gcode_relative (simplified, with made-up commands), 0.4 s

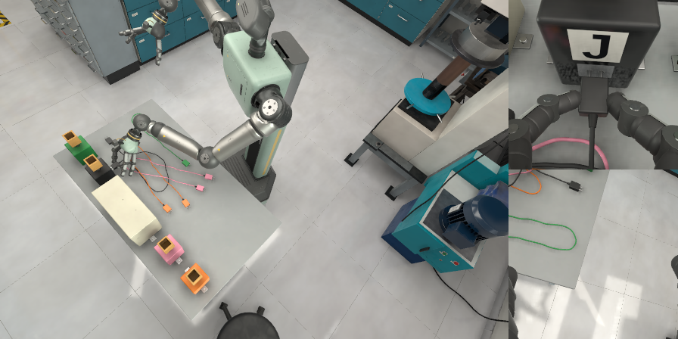R 442 -319 346, 66 20 -73, 59 -74 33, 126, tips 0 -76 145, 23 103 129, 0 74 147, -23 103 129. L 724 8 51, 72 30 -62, 35 -94 -4, 19, tips 0 20 144, 23 -77 146, 0 -17 146, -23 -77 146. Base. Camera 559 755 1220, -32 -35 -88, -88 44 14

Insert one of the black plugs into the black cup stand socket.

T1 G91 G1 X-0.3 Y-0.1 Z0.1
T2 G91 G1 X8.8 Y3.1 Z-0.3 A0.0 B0.0 C0.0 S3.1
T2 M100 (thumb) 0.0 -10.7 -6.6
T2 M100 (index) 0.0 -0.8 -1.0
T2 M100 (middle) 0.0 13.8 -12.5
